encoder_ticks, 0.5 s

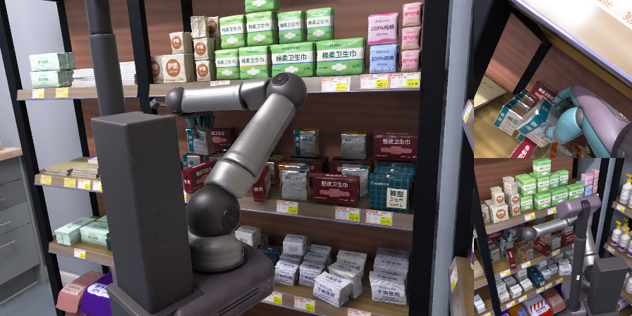R joints -4 50 96 101 -116 73 91, 389 482 1101, 37 32 -87, 77 42 48, 34, tips 16 20 125, 21 68 125, 4 68 125, -12 63 122, -27 64 109. Torso joints 607. Base. Camera -391 -607 1330, 64 73 -25, 74 -67 -7
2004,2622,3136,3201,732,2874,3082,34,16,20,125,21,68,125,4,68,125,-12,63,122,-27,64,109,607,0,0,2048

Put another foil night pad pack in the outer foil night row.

1768,2694,2991,3055,717,2930,3088,18,15,24,125,21,67,125,4,67,125,-12,62,122,-27,63,109,607,0,0,2048
